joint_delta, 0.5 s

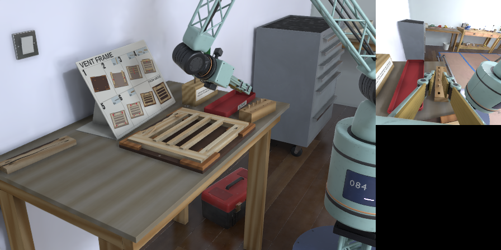R joints 58 36 118 -37 80 161, 101 -494 130, -84 20 -51, 24 97 0, 25. Torso joints 23. Camera 1458 133 627, -77 -50 -40, -54 84 -1

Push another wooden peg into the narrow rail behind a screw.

R499555515488501554500
